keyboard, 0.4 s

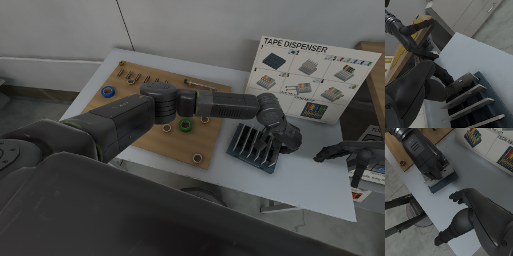R 444 534 140, -48 65 -58, -29 51 81, 96, tips 15 -12 123, 21 106 124, 4 106 125, -13 107 122, -28 104 102. L 317 587 236, 11 99 9, -89 6 45, 0, tips 15 -40 124, 23 -54 125, 7 -54 126, -10 -43 56, -22 -42 51. Base. Head 19 61. Camera 673, 0 88 48, 100 1 0

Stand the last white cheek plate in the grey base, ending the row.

L> a1 f4 i1 l2
